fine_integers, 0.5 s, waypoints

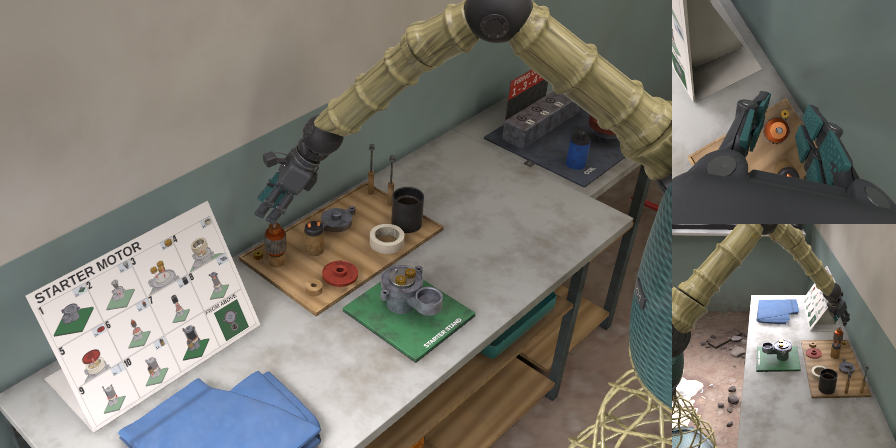R 926 -366 178, 54 0 -84, 1 -100 0, 46. Camera 689 1177 1358, 4 -78 -62, -100 -5 0
92574,-36599,17824,-30143,-106,-8844,4561

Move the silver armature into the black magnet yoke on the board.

92536,-36732,13376,-30158,-80,-8903,4561
